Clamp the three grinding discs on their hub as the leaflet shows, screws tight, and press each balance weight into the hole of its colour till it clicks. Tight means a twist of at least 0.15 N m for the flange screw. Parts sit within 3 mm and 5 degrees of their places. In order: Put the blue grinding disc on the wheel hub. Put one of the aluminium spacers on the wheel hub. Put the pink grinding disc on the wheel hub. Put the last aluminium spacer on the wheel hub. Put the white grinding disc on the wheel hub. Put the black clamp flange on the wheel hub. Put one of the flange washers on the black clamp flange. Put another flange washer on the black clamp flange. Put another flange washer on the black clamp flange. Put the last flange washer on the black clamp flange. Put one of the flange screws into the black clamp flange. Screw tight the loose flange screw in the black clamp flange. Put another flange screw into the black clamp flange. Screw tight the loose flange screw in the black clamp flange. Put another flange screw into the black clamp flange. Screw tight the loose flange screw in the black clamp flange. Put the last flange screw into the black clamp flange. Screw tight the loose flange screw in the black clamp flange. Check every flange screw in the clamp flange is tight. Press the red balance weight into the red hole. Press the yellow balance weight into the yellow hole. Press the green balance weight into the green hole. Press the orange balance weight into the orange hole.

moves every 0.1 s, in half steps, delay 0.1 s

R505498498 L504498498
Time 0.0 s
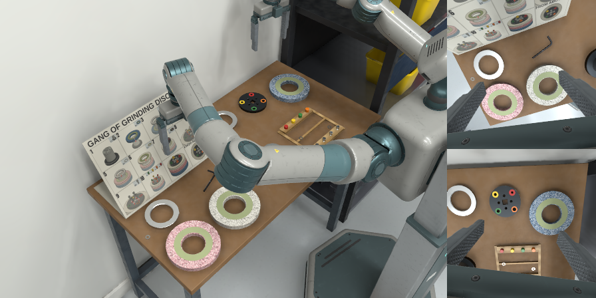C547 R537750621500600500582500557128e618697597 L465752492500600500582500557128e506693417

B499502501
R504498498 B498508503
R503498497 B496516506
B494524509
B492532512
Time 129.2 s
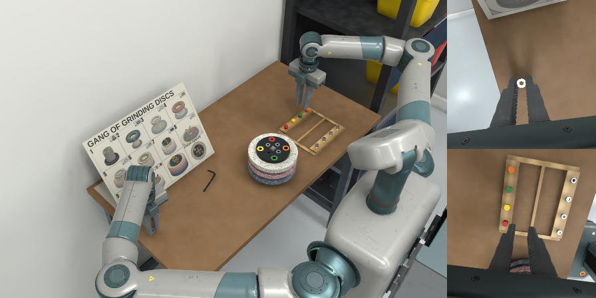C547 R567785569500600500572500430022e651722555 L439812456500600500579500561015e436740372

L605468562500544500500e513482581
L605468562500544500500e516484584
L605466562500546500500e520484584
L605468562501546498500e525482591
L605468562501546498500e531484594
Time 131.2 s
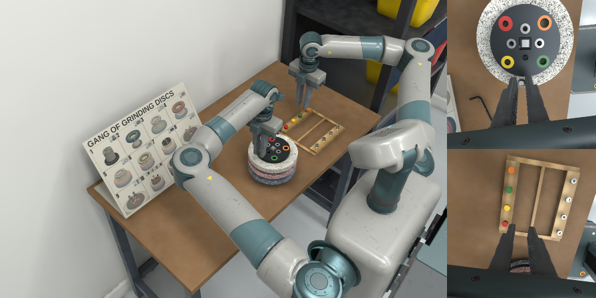C547 R567785570500600500572500430022e651721555 L525786513500600500579500438014e475724444

L527504514
L515516505501506498500
L506524501
L503524499
hold
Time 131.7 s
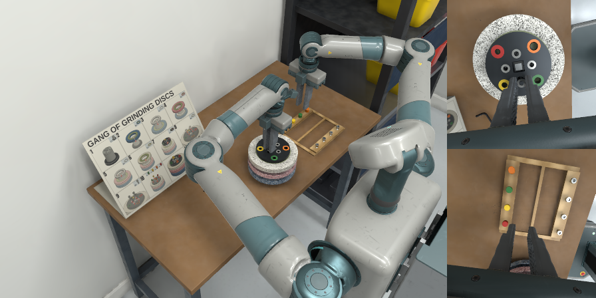C547 R567785570500600500572500430022e651721555 L532788517500600500572500430014e481726449

hold
hold
hold
L499502497
L498502499
L498504499
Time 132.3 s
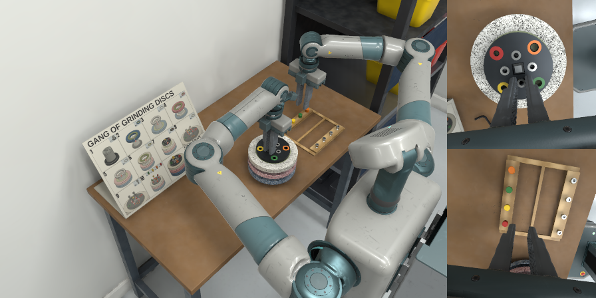C547 R567785570500600500572500430022e651721555 L532790517500600500572500430014e481727449

L498502499
L499504497
hold
L499502497
L499502497
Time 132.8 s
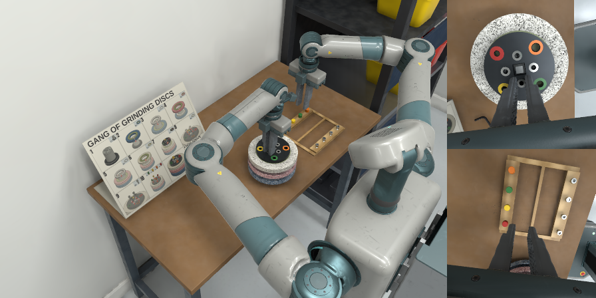C547 R567785570500600500572500430022e651721555 L532791517500600500572500430014e481727449

hold
hold
L502500496500500500510
L502500496500500500508
hold
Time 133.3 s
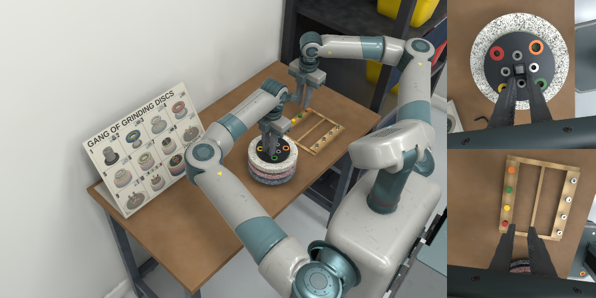C547 R567785570500600500572500430022e651721555 L532791517500600500572500430022e481728449

hold
L499494497
L499484497
L499478497
hold
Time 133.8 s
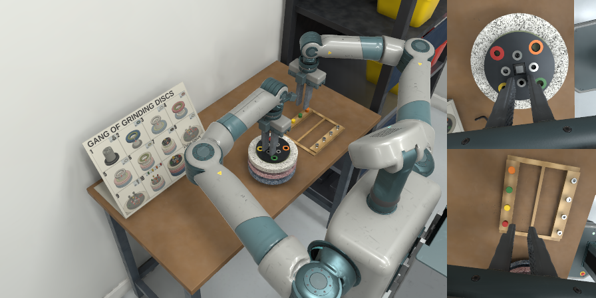C547 R567785570500600500572500430022e651721555 L532789517500600500572500430022e481727449

L502490496
hold
hold
hold
R508510484500488500504 L489490481
R516524468500472500500 L476484463
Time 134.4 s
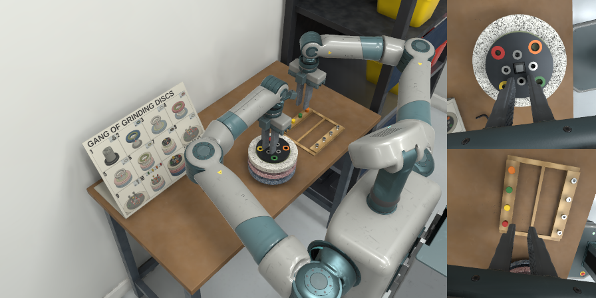C547 R567785570500600500572500431022e651721555 L532788517500600500572500430022e481726449

R528544449500452500500 L456480437
R536558433500436500500 L440484418e429492442
R542570422500426500500 L430488404e418494427
R543572419500422500500 L427494400e417500420
R541568424500426500500 L428496399e420502415
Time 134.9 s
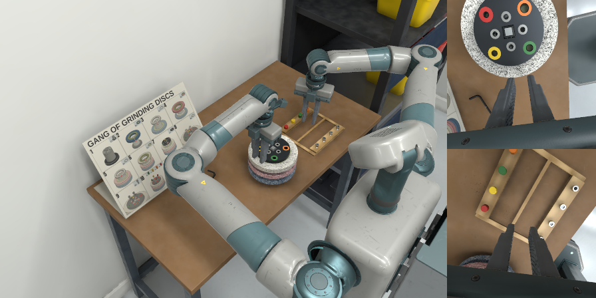C547 R574797558500600501594500466026e658726554 L521785502500600501572501430022e469724438

R539562432500434500500 L427498400
R530548446498448499500 L430498404
R522534462498462499500 L437500412
R512518477 L450500430
R505506489500492500500 L465500449
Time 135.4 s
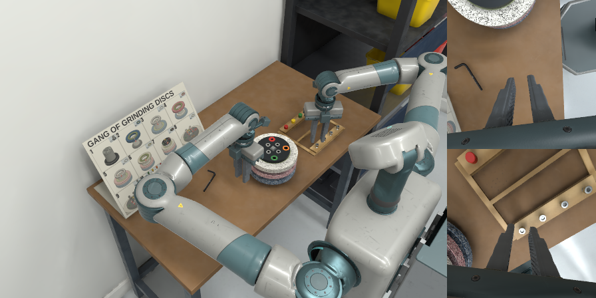C547 R581808546500600500600500507026e665732551 L507785482500600501572501430022e453725419

L481498470
L492498485
hold
hold
hold
R500506496
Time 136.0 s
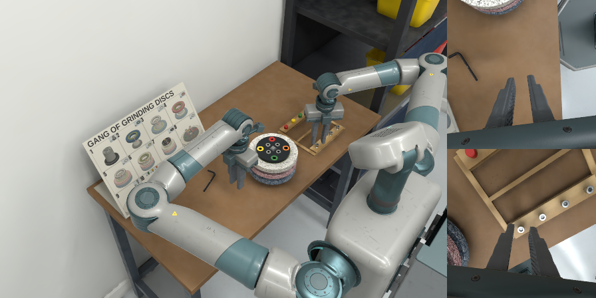C547 R581809546500600500600500509026e666732551 L503785477500600500572500430022e449726412

R498516495
R500520496
R500520496
hold
hold
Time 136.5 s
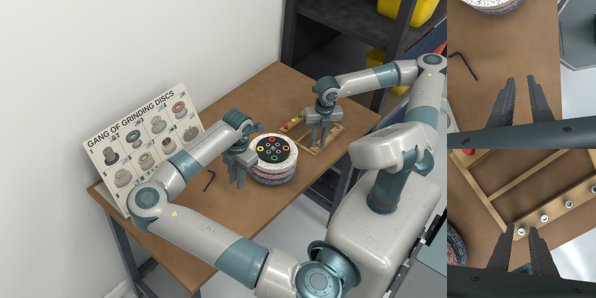C547 R581813545500600500600500509026e665733551 L503785477500600500572500430022e449726412

hold
R499498497500500500474
hold
hold
R501498498
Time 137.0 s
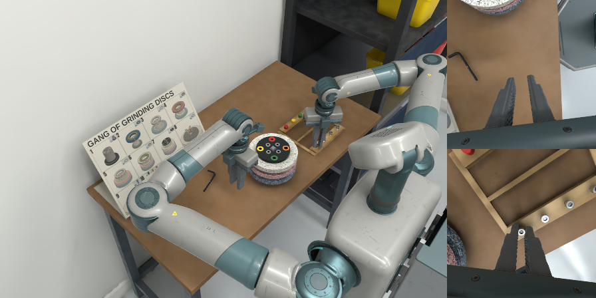C547 R581813545500600500600500509012e665733551 L503785477500600500572500430022e449726412

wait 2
R501488498 L491498487
R501476498 L479498476
R500466496 L464498461
R496456494501496498500 L457498456
R485432490501480498500 L462498460
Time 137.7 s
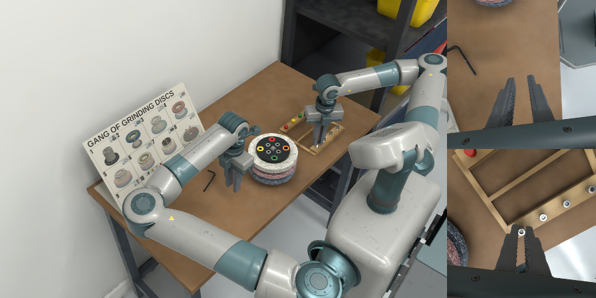C547 R581809545500600500600500509012e666733551 L499785473500600500572500430022e447726408

R470406485501460498500e466464514 L471498469
R455392477500440500500e446450518 L482498482
R441390470500426500500e431442521
R427402463500418500500e414440524 L498500495
R413416456498414499500
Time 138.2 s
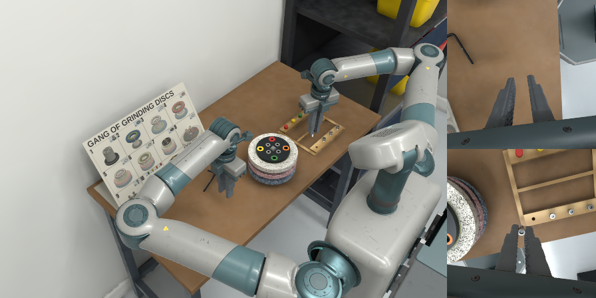C547 R573789541500600501589500545012e658725553 L495785469500600500572500430022e444727401

R401438452499410497500
R392456448500406500500
R392476448500410500500e376464515
R398488449499420502500
R421494460499442502500
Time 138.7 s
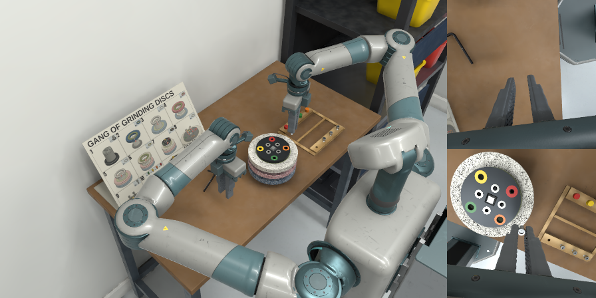C547 R551778531501600500541499591012e633714558 L494785469500600500572500430022e444727401

R446500473499462502500
R471508483501478503500
R483518489502486501500
R492524494
R496526496500498500500
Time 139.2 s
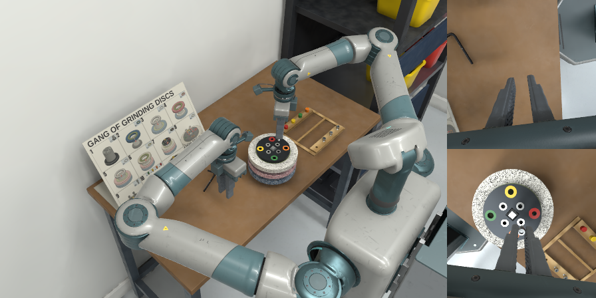C547 R541780526500600500517500599012e620713558 L495785469500600500572500430022e444727401

R499520497
hold
hold
hold
hold
R499502497
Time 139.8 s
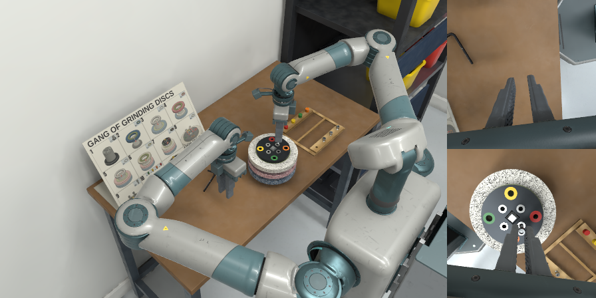C547 R541784526500600500517500599012e619715559 L495785469500600500572500430022e444727401

R499506497
R499510497
R499510497
R499510497
R502510496
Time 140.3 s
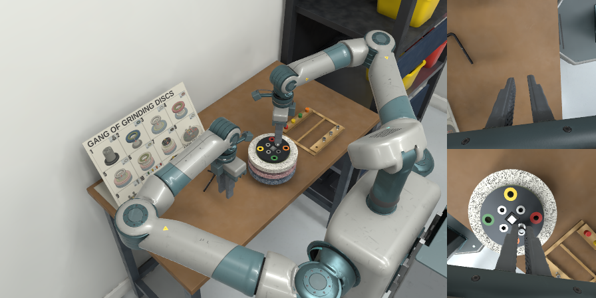C547 R541786526500600500517500599012e619716559 L495785469500600500572500430022e444727401

R502512496
R502510496
R499508497
R499504497
R499502497
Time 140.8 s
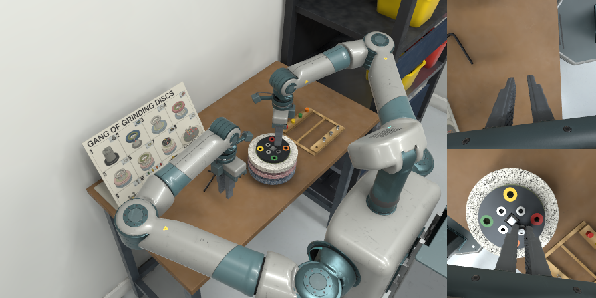C547 R541788526500600500517500599012e619717559 L495785469500600500572500430022e444727401

R499502497
R499502497
R499504497
R499498497
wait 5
R499498497500546500500
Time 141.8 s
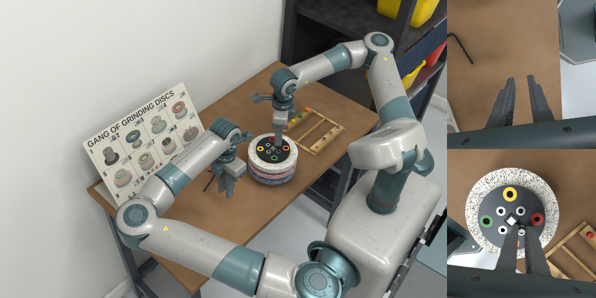C547 R541789526500600500517500599012e618717559 L495785469500600500572500430022e444727401

R499498497501592503500
R499498497501626503500e501490498
R499498497502634501500
R499498497500636500500
R499498497500638500500e496488498
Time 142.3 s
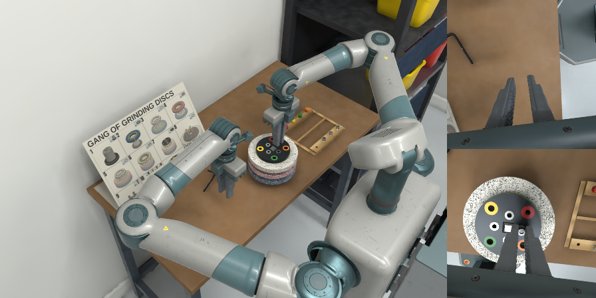C547 R541789526500600501579500562011e619716559 L495785469500600500572500430022e444727401

R500498496499638502500
R500498496499638502500e499486497
R500498496499638502500
R499498497499638502500e497486496
R499498497499638502500
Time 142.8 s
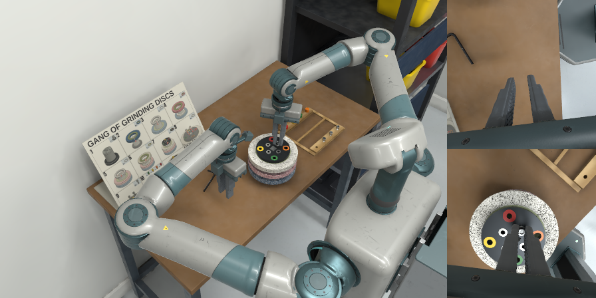C547 R541789526500600500593500463010e618713558 L495785469500600500572500430022e444727401

R499498497499638502500
R499498497499638502500e496488496
R499498497499638502500
R499498497500638500500
R499498497500638500500e496484496
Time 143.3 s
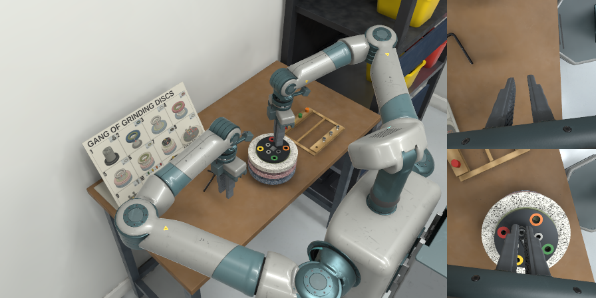C547 R541789526500600500515500401010e619710558 L495785469500600500572500430022e444727401

R499498497500636500500
R499498497502636501500
R499498497500638500500e496484496
R499498497500638500500
R499498497500638500500
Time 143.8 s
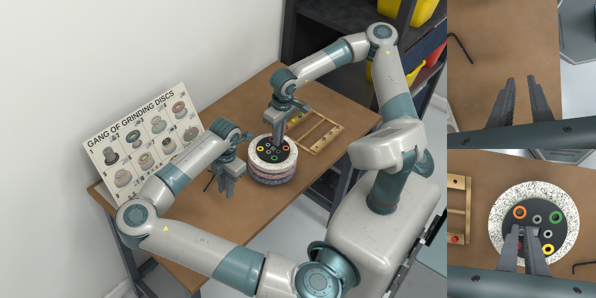C547 R541789526500600500423500436010e619707557 L495785469500600500572500430022e444727401

R499498497500638500500e494482495
R499498497500638500500
R499498497500638500500
R499498497500638500500e492482494
R499498497500630500500
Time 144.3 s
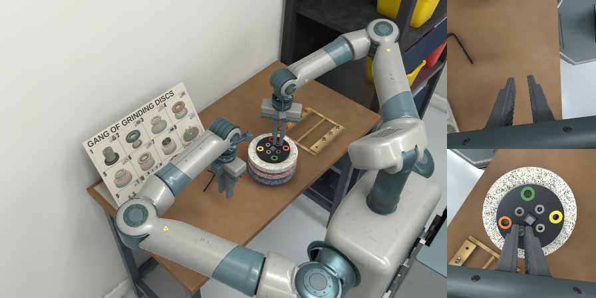C547 R541789526500600500406500534010e618703556 L495785469500600500572500430022e444727401

R499498497500592500500
hold
R499498497500516500500
hold
hold
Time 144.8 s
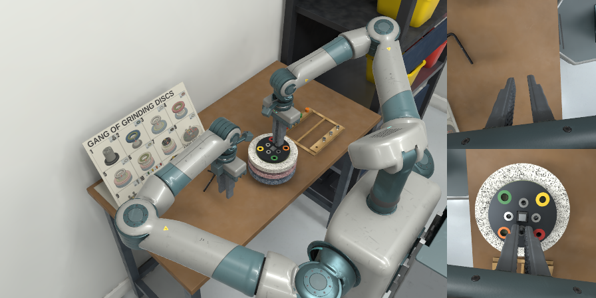C547 R541789526500600500435500576010e618701555 L495785469500600500572500430022e444727401

hold
R499498497500498500510
R499498497500498500509
hold
R502498496
R502498496502474501500
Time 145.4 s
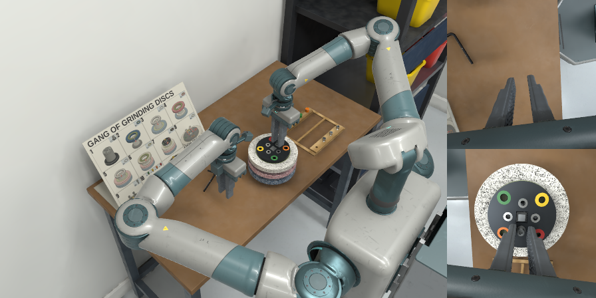C547 R540789526500600500435500576019e618701555 L494785469500600500572500430022e444727401

R502498496502430501500e496508503
R502498496500390500500
R501498498501370498500
R501498498500362500500e497518505
R499498497500360500500
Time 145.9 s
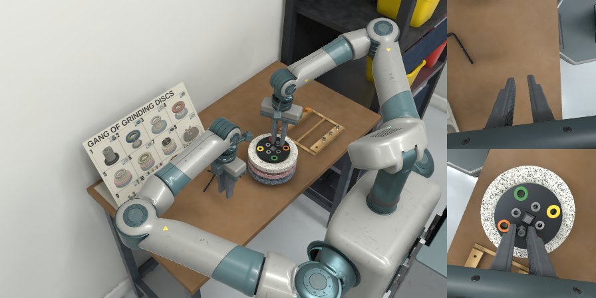C547 R540789526500600500402500522019e618704556 L495785469500600500572500430022e444727401

R501498498500360500500
R501498498502360501500e496520504
R501498498502360501500
R500498496500360500500
R499498497500360500500e496516504
